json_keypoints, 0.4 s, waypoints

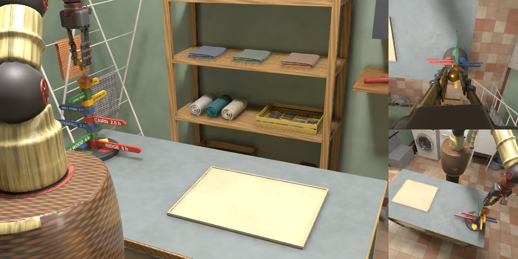R 781 186 1206, -1 -1 -100, 18 98 -1, 31. Base. Camera -775 -513 1619, 90 17 -39, 17 -99 -4
{"arm": {"points": [781.4, 187.4, 1325.8, 776.2, 161.2, 1206.1, 785.2, 211.0, 1205.5]}, "base": [0.0, 0.0, 0.000]}

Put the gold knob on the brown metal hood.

{"arm": {"points": [783.6, 200.0, 1324.8, 779.4, 176.9, 1204.9, 787.3, 221.8, 1204.6]}, "base": [0.0, 0.1, 0.000]}
